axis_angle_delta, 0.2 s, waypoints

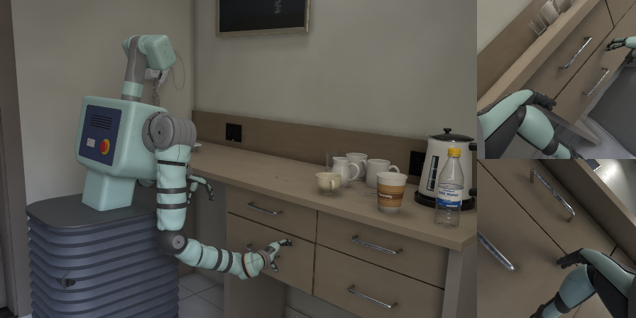R 488 -316 599, 79 4 -62, 62 2 79, 81, tips 13 -11 103, 18 89 104, 3 92 105. L 368 0 758, 3 -6 -100, -99 15 -3, 81, tips 13 10 103, 18 -89 104, 3 -90 105. Base. Camera -675 -1306 1259, 67 71 -20, 73 -69 2

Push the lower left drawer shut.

right position: 0.5 0.0 0.0; rotation: -0.34 0.91 0.25 0.2; thumb: 0.0 0.0 0.0; index: 0.0 0.0 0.0; middle: 0.0 -0.2 0.0
left position: 0.0 0.0 0.0; thumb: 0.0 0.1 0.0; index: 0.0 0.0 0.0; middle: 0.0 0.0 0.0
base: 0.0 0.0 0.0
